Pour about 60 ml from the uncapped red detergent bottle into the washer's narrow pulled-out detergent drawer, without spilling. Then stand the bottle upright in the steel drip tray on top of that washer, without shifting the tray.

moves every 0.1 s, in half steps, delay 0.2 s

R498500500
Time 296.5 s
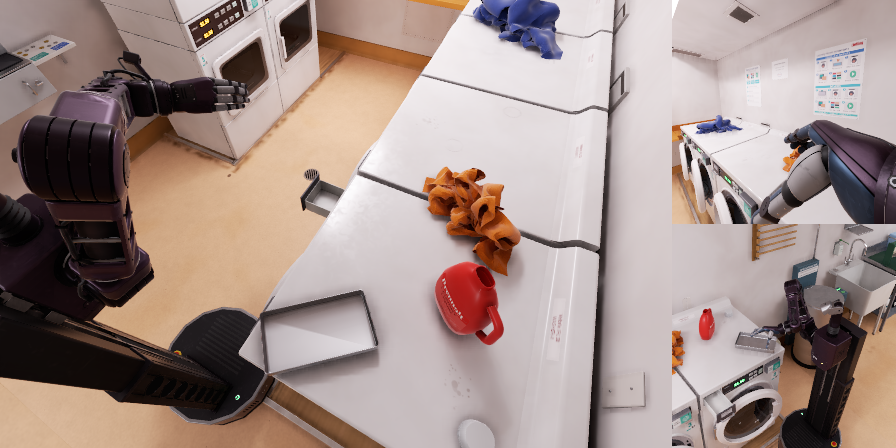C557 R438597400534564569593467485081t513490603i518589604m503590605r489590602l476588586e425561314

hold
R497498503
R495494505498496499500
R493490506495494497500
R492484508495492495500e510504498
R492480508495490495500e514506499
R490476511493488496500e518508498
R491472513492486494500e516508496
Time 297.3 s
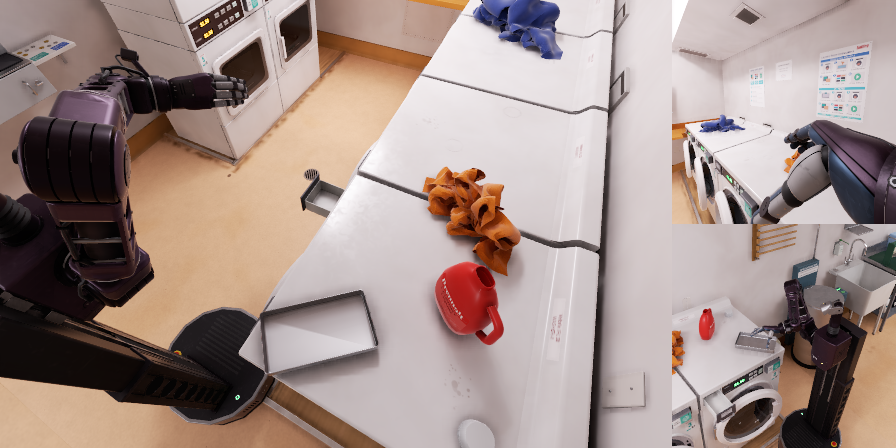C557 R437595401532565569593464490081t513490603i518589604m503590605r489590602l476588586e427561313

R491468513491484490500e518510498
R493462512491482488500e521512495
R492456510489482488500e523512494
R496450507488482486500e523514494
R499446504490480484500e525516494
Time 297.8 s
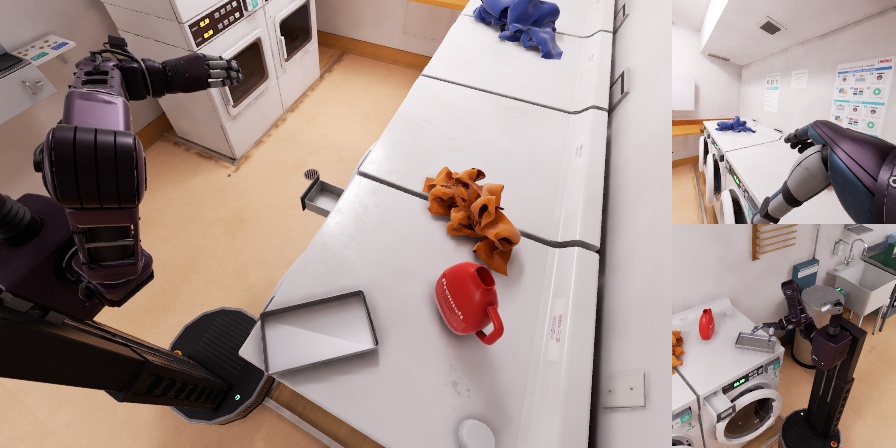C557 R435587404528568567590457506081t513490603i518589604m503590605r489590602l476588586e432564312

R502440501489478482500e529518491
R507436496489480480500e531520491
R514430490491480478500e531522491
R523428484491480478500e532524488
R531424476490482474500e534524486
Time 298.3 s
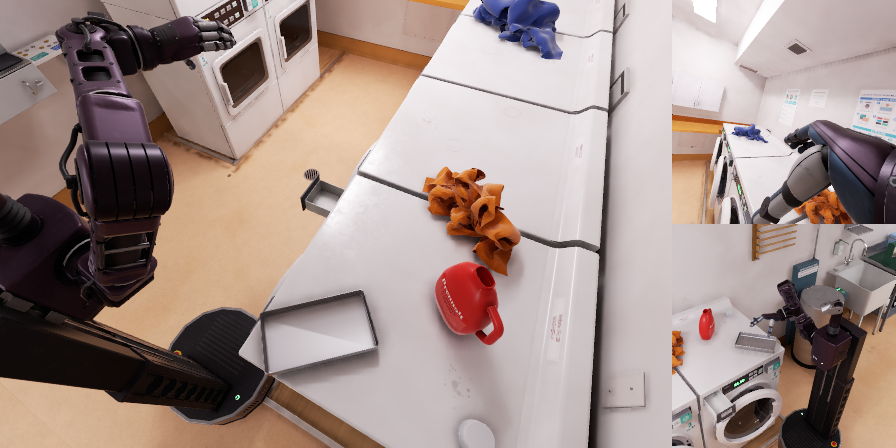C557 R436572404527571565580446526081t513490603i518589604m503590605r489590602l476588586e438568311

R540424468491484471500e534526486
R550424461491486469500e534530486
R563426452491488469500e535532483
R574430441490490467500e535534481
R584434430490494465500e534536479
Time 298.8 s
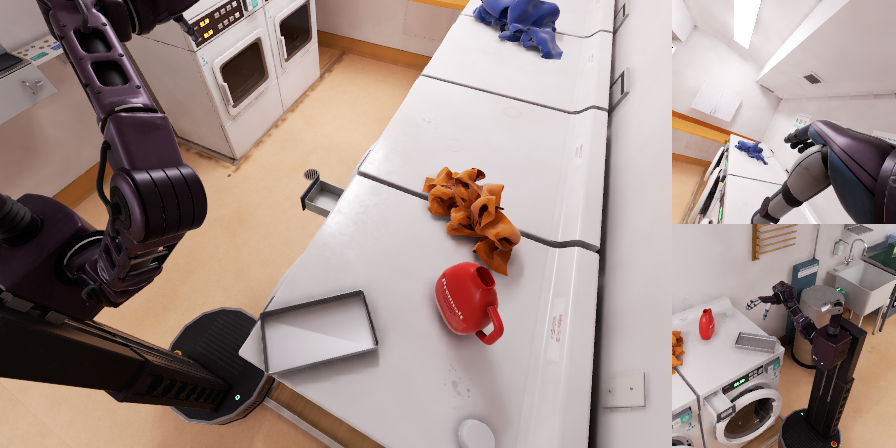C557 R447553396534570563561433542081t513490603i518589604m503590605r489590602l476588586e446575307

R596440419490496465500e534538478
R606450409490500465500e531540476
R617462398487504464500e531544474
R624476390485506464500e529544475
R628490383484508467500e528544473
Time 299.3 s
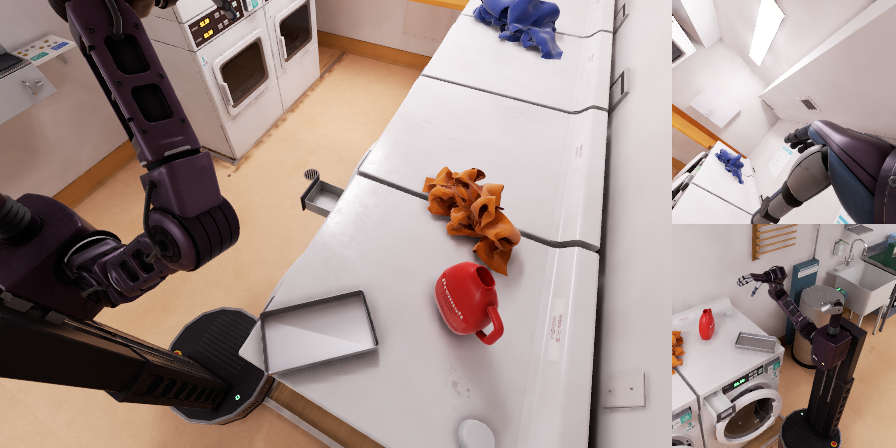C557 R472537375551563558538423551081t513490603i518589604m503590605r489590602l476588586e454584301

R636504371482512467500e526548469
R638522362478514468500e523548468
R636540356476514469500e521550468
R633560353475514473500e519552467
R631580351476512477500e515552468
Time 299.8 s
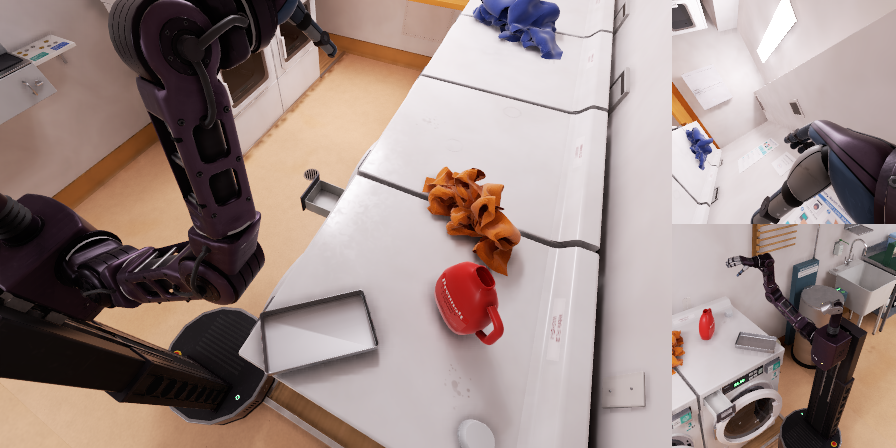C557 R507538342572555543521424561081t513490603i518589604m503590605r489590602l476588586e460596294

R624596355481508480500e513548468
R603590379488502482500e507536480
R565552427498498482500e504518499
R521492485503498477500e503496522
R485434524501504469500e500482543
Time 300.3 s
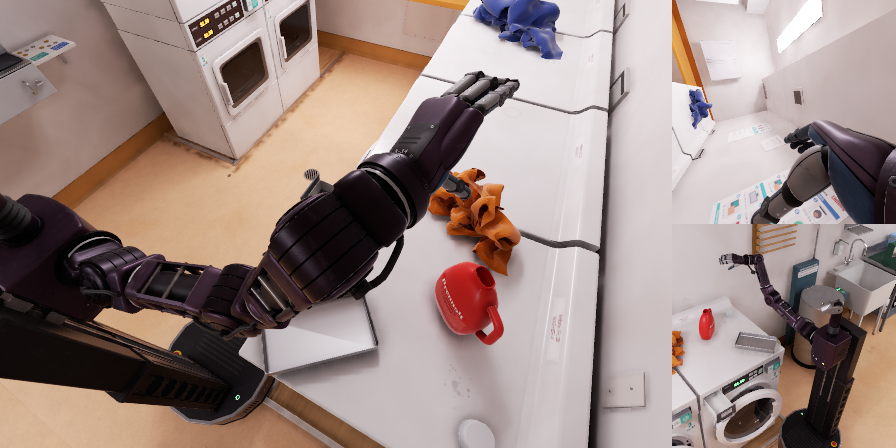C557 R538558306583546532511431571081t513490603i518589604m503590605r489590602l476588586e463606288

R463396536499512461500e499470556
R453386526500520459500e497468566
R454398507505526462500e496476571
R461422493509528467500e497482573
R471446482513528476500e496486571
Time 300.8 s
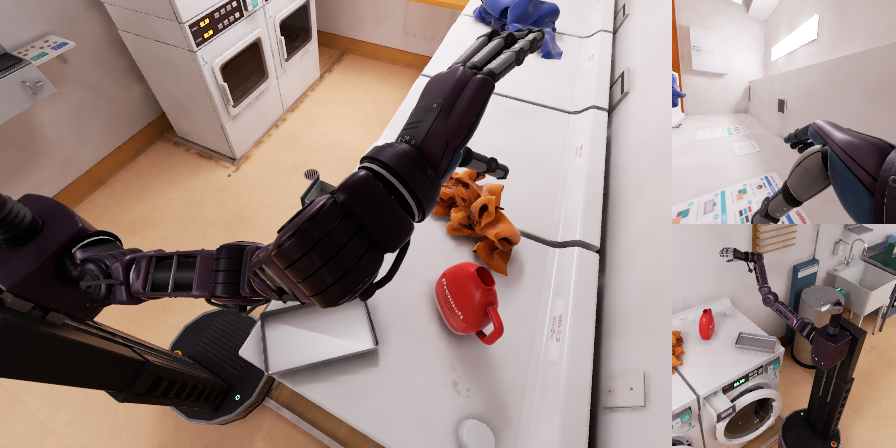C557 R534538309595519524496429570081t513490603i518589604m503590605r489590602l476588586e463599302

R484472475515528486500e493490572
R493496469519526493500e492492568
R501520463523522503500e488494562
R506538457529516509500e486490555
R510550456532508515500e482484545
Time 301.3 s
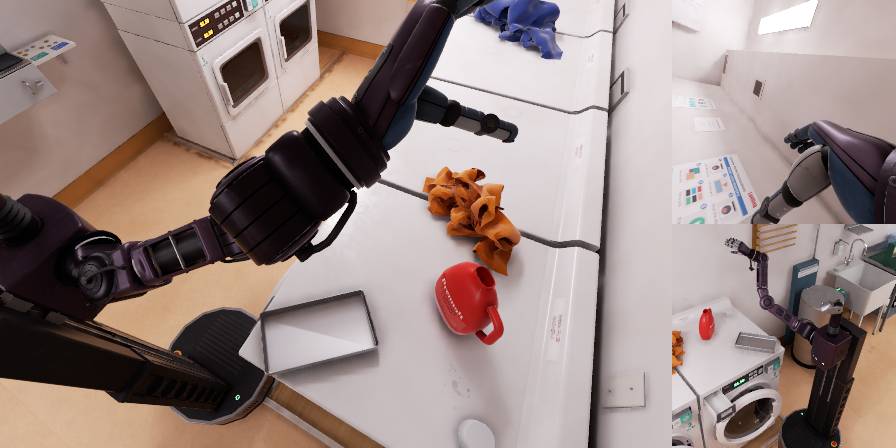C557 R530530302600502503500421561081t513490603i518589604m503590605r489590602l476588586e462596320

R511558460537500518500e480478536
R511562469540492519500e477472526
R510564481540486519500e476466518
R511564495540482519500e472464513
R509562510538480520500e471464509
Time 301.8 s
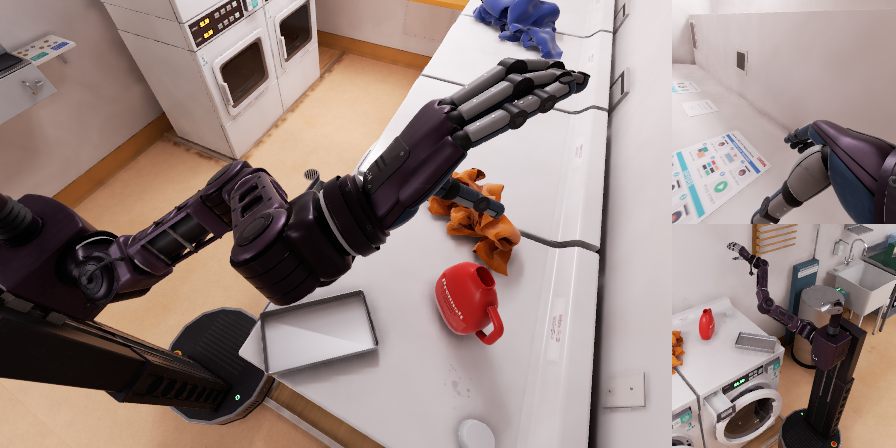C557 R533545292599515505512407534081t513490603i518589604m503590605r489590602l476588586e457591329

R508558525533476519500e473468507
R505552540531474517500e474468504
R503548549527474516500e474470504
R499540554522476515500e476474504
R496534559520476514500e478476501
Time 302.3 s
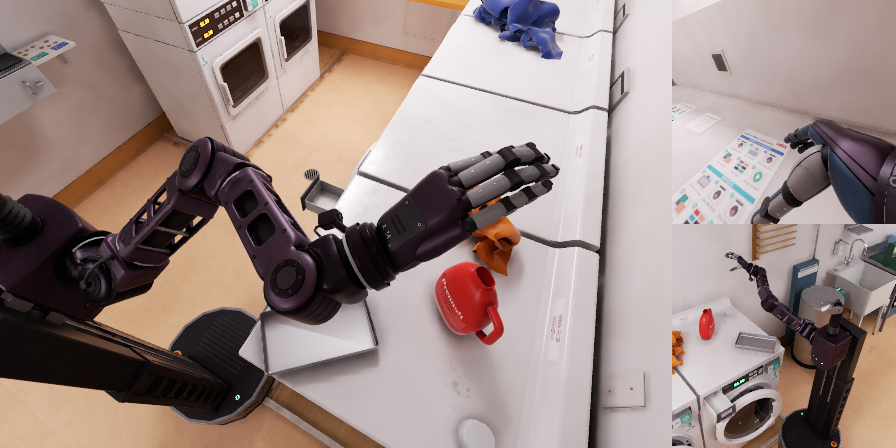C557 R536560298592524531523403507081t513490603i518589604m503590605r489590602l476588586e449582332

R494530561517476512500e478478501
R492526560515476511500e482482500
R488520554513480509500e484484500
R487514550510482508500e484484500
R486512546508484508500e487486497
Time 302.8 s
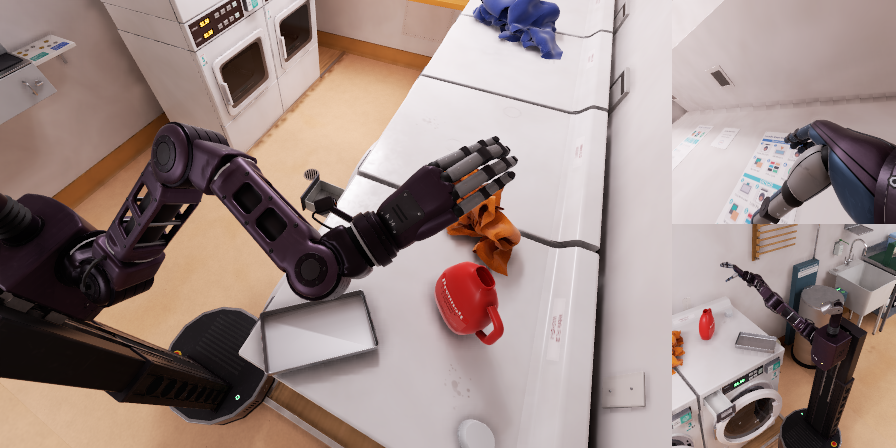C557 R535569314581526553532405498081t513490603i518589604m503590605r489590602l476588586e444577333

R487508540506486507500e491490498
R489506529505488505500e493494498
R493504520503492503500e497496497
R495502512
R495500505500498500500
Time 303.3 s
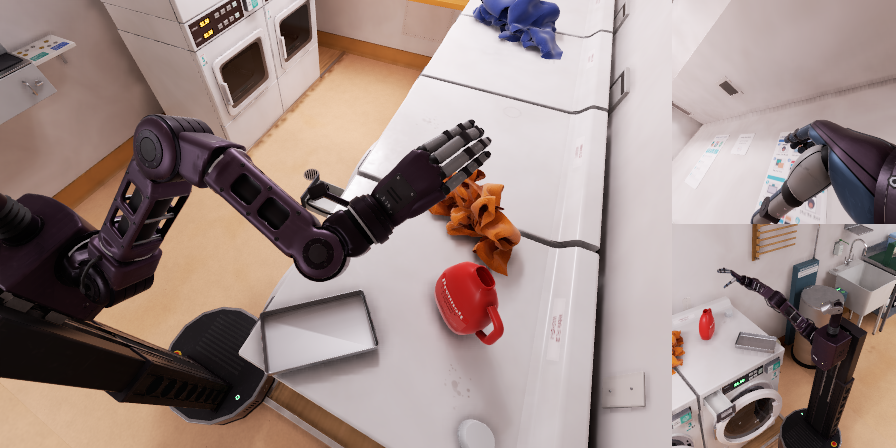C557 R533572324572526564538407496081t513490603i518589604m503590605r489590602l476588586e440574333

hold
hold
R498498500
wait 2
R502506500503500505500
R511520495505500513500e516514500
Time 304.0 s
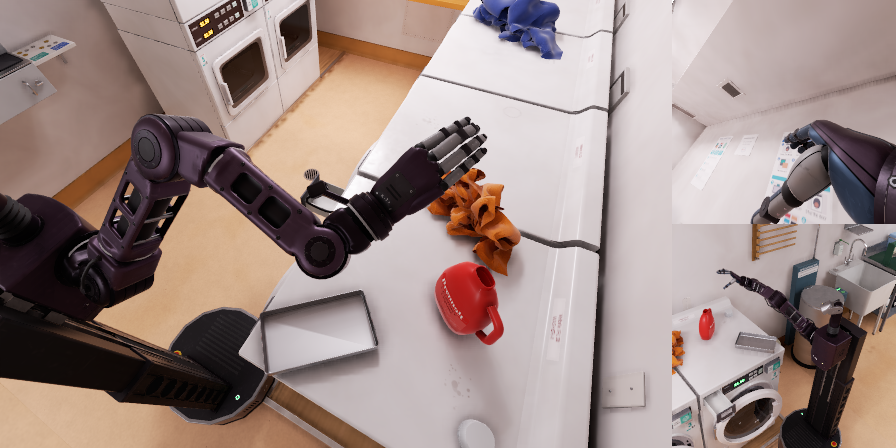C557 R533572325571527565538408496081t513490603i518589604m503590605r489590602l476588586e440574333

R524536490510500524500e528526504
R535552483514502534500e536536504
R544564477520506542500e542544504
R548574468524510550500e548554503
R551580457529516553500e552564502
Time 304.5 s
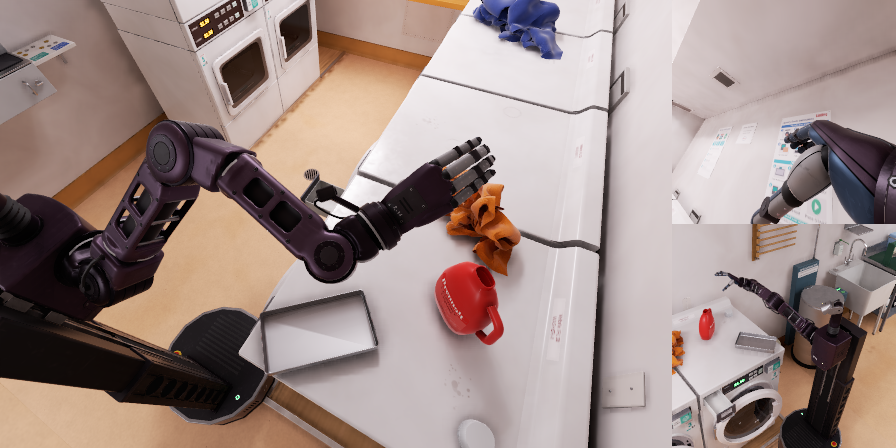C557 R539581323566534567555417488081t513490603i518589604m503590605r489590602l476588586e447581334

R553584446532522554500e552570496
R553586436535530551500e551576492
R548582427536536547500e548578486
R542576420535540541500e545578481
R536564417533542533500e538572477
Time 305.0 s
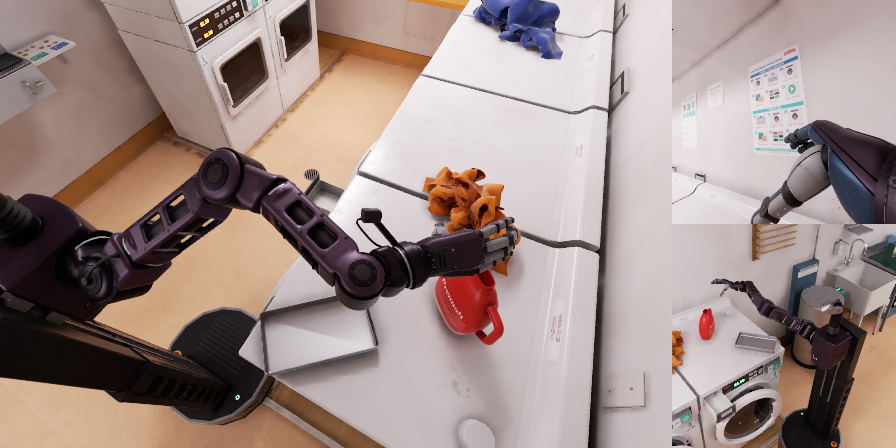C557 R552602309560544567579457457081t513490603i518589604m503590605r489590602l476588586e459598333

R527554417529544526500e533566474
R520544421527542518500e526560473
R516534430524538513500e524552470
R511524442518532508500e515542476
R506516455514526505500e510532481
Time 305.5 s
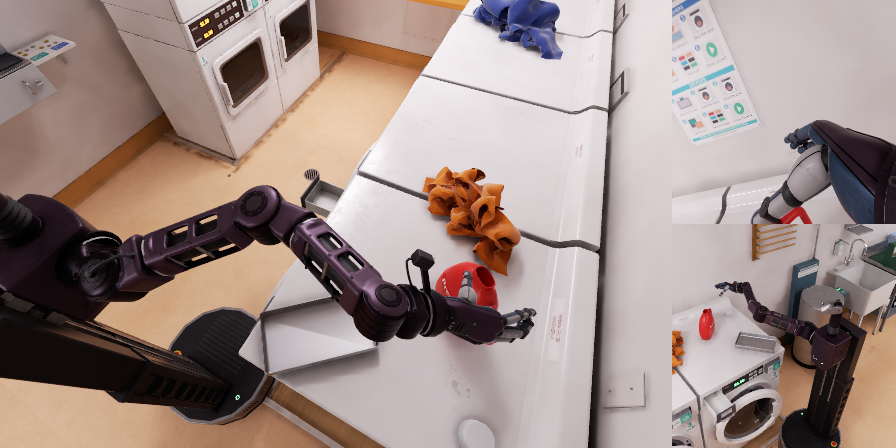C557 R561617288571543556565491424081t513490603i518589604m503590605r489590602l476588586e467614327

R501508471508516500500e508522484
R500502484504508499500
hold
hold
hold
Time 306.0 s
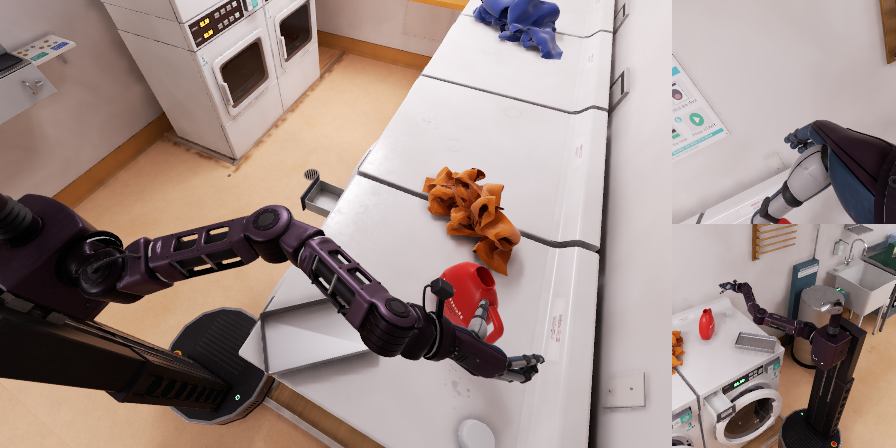C557 R563620279578540547552500414081t513490603i518589604m503590605r489590602l476588586e468618324

hold
hold
R495498503
R493496504
hold
R496498501
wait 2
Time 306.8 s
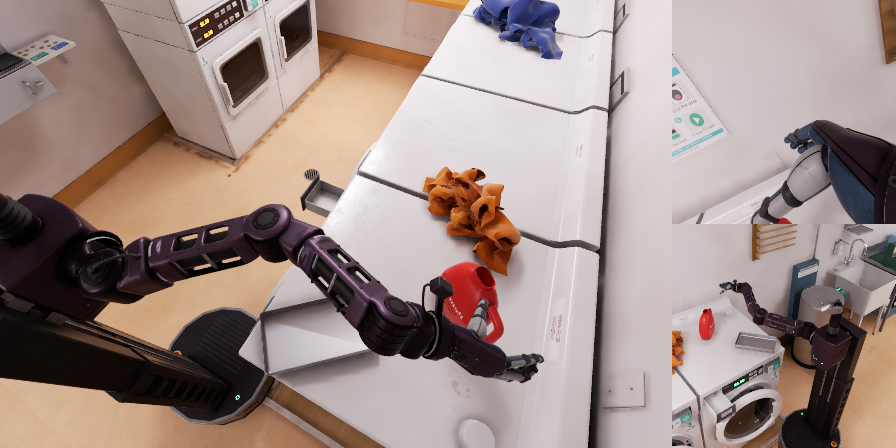C557 R563620280578540547552500414081t513490603i518589604m503590605r489590602l476588586e468618325

R498508500t500510501i500490501m500489500r500489500l500492504
R499518502501502498500t500512501i500488501m500488500r500488500l500491504
R499534502503502495500t500513501i500487501m500488500r500489500l500492504
R499550504502502493500t500511500i500489500m500488500r500489500l501493503
R501568504504502493500t500512500i500489500m500488500r500488500l501484502
R501582504506504490500t500512500i500490500m500488500r500488500l500490501
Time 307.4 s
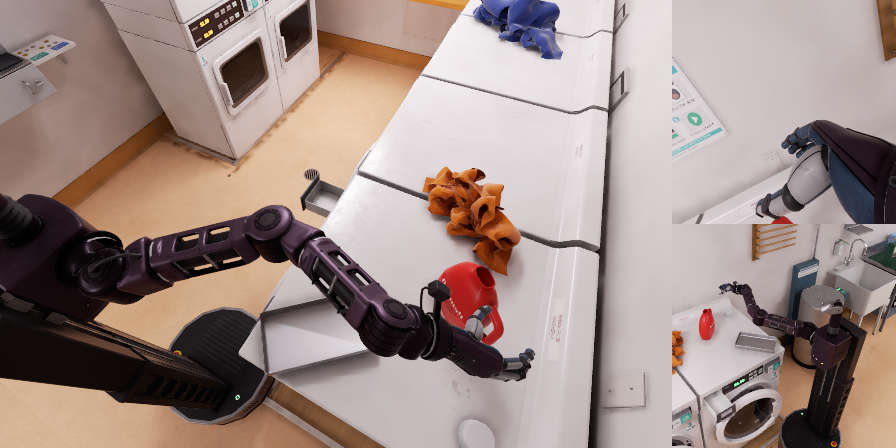C557 R563625280580538547551500414061t513502605i518576606m503577605r490578602l476579590e468623326

R503592503506504490500t500503500i500500499m500499500r500494500l500494500
R503596505506504490500t501514498i500494499m500496499r500495500l500497499
R506594507506502490500t500503500i500496500m500496500l500496500
R506588507506502490500t500503500r500497500l500497500
R505574505504502493500t500507499i500495500m500497500
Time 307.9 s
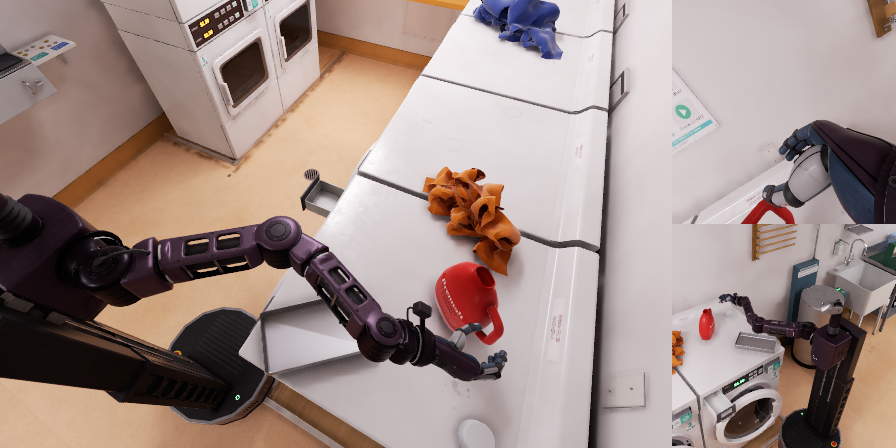C557 R565647281584529546549500413035t513518604i518565605m503566605r490564602l477565592e468638328

R505560505503502495500t501521495i500489498m500495499
R503542505501502498500t500498500i500500499m500499500
R501526504501502498500i500504500m500501500
R499512502i500506501
hold
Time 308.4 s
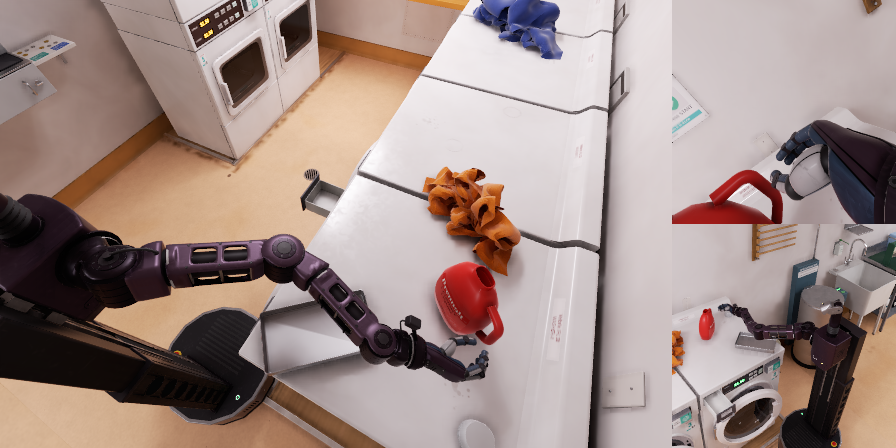C557 R567663282586523546547500412019t513527603i518557604m503560605r490562602l477564592e467649326

hold
hold
hold
R503500503t500501500r500498500l500498500
R510502508t500506499i500498500m500499500
R520506514t500501500i500501500m500501500
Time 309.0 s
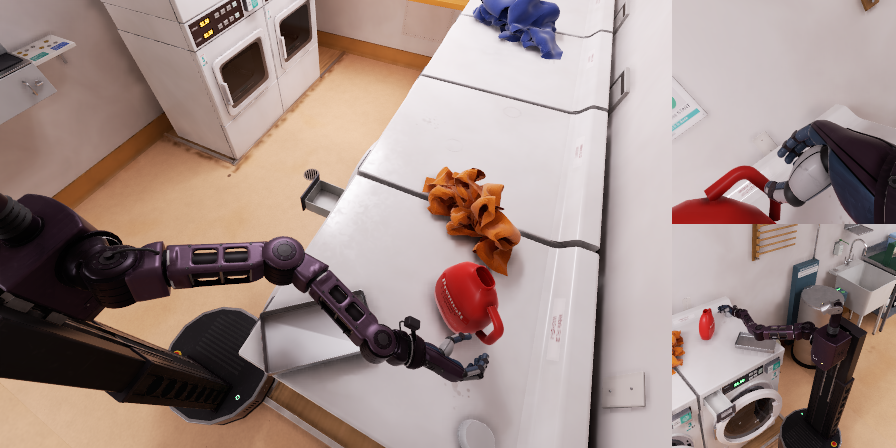C557 R567664282586523546547500412032t513517604i518561605m503562605r490562602l477563592e467649325

R527508518500502500500t500505500i500497500m500499500
R531508519t500498500i500501500m500501500
R531506519t500504500i500497500m500498500
R527506518t500498500i500499500
R522506515i500499500
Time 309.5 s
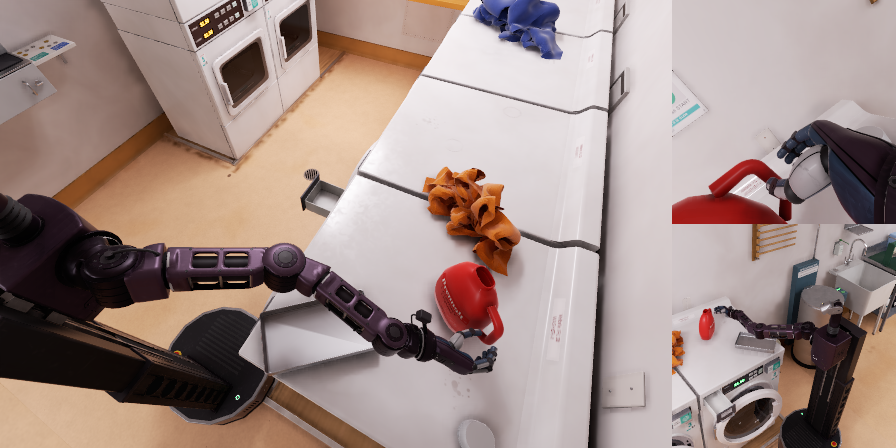C557 R575667286586523545546500411027t513521604i518560605m503561605r490560602l477562592e468649320

R519504512i500501500
R515502511
R510500508
R503500505
hold
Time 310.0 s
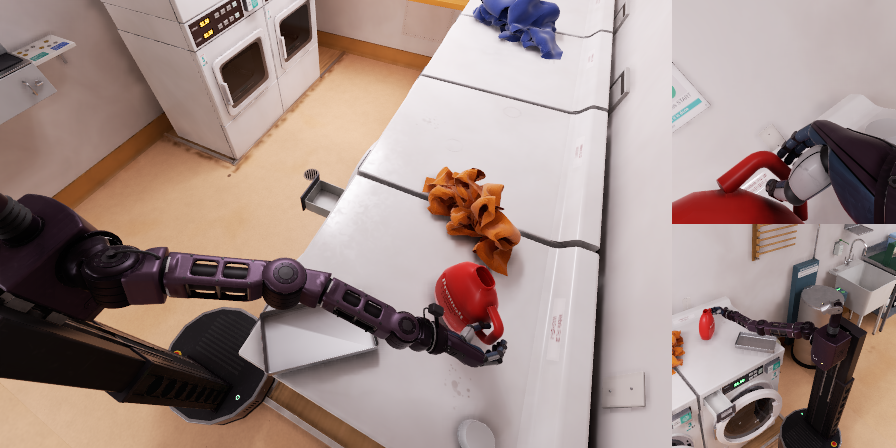C557 R581668289586523545546500411028t513519604i518560605m503560605r490560602l477562592e469649311

hold
hold
Rt500504500i500495500m500496500r500495500l500495500
hold
Rm500496500r500495500l500495500
Rt500503500i500495500m500496500r500499500l500495500
